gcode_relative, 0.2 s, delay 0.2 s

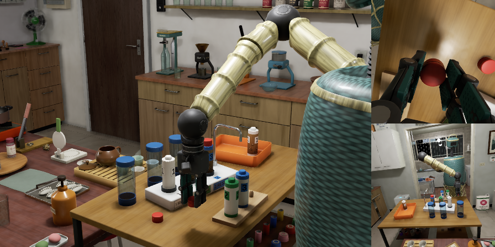R 508 135 999, 0 -1 -100, 95 31 0, 33. Base. Camera -454 936 1616, 74 -60 -29, -63 -78 -1

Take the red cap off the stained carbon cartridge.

G91 G1 X-2.5 Y1.9 Z-26.6 A0.0 B0.0 C0.0 S0.1
